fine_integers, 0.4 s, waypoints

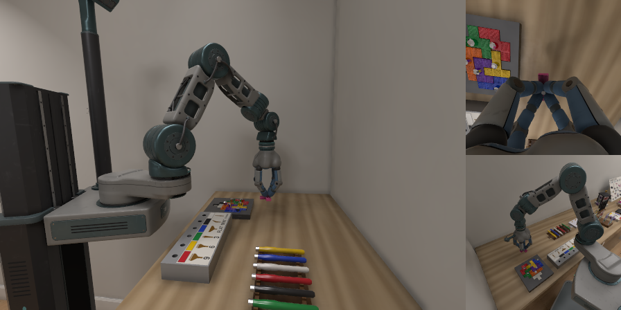R 533 96 85, 1 0 -100, 58 -82 1, 8, tips 0 -13 157, 13 0 157, 0 14 157, -14 0 157. Base. Camera 291 -712 340, 14 98 -13, 99 -14 -3
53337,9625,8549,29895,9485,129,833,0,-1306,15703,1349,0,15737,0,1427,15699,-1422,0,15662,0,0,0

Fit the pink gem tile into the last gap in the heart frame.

38862,16162,8406,30480,7788,-37,0,0,-586,15357,127,0,15105,0,156,15022,-486,0,15208,4,1,-2
